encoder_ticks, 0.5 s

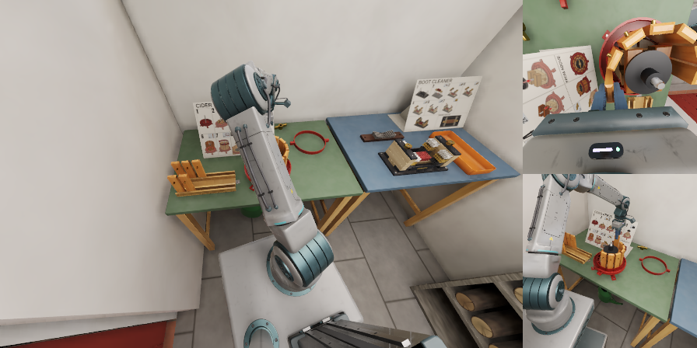R joints -17 43 -44 86 32 64 68, 619 -105 218, 0 1 -100, -98 20 0, 13. Torso joints 559. Base. Camera -6 127 762, 57 -19 -80, -32 -95 0
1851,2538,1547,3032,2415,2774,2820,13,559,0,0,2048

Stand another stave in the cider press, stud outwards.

1857,2548,1558,3053,2426,2743,2806,0,559,0,0,2048
